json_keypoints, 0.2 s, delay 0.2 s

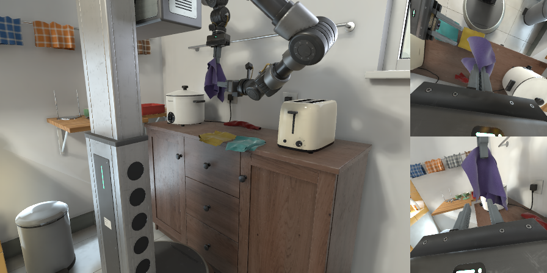R 394 -74 1062, 23 97 8, 97 -23 0, 37. L 450 12 1170, -14 0 -99, -3 100 0, 2. Base. Camera -528 -755 1080, 74 64 -23, 65 -76 -1
{"right": {"points": [366.5, -190.8, 1052.9, 365.8, -67.8, 1061.9, 421.7, -80.8, 1062.1]}, "left": {"points": [466.4, 12.3, 1288.8, 449.7, 22.8, 1169.9, 450.3, 0.5, 1169.9]}, "base": [0.0, 0.0, 0.000]}

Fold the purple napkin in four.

{"right": {"points": [364.5, -169.3, 1056.3, 368.2, -46.4, 1066.8, 423.5, -61.4, 1066.8]}, "left": {"points": [467.0, 12.9, 1288.6, 450.3, 25.0, 1169.7, 451.0, -0.4, 1169.7]}}
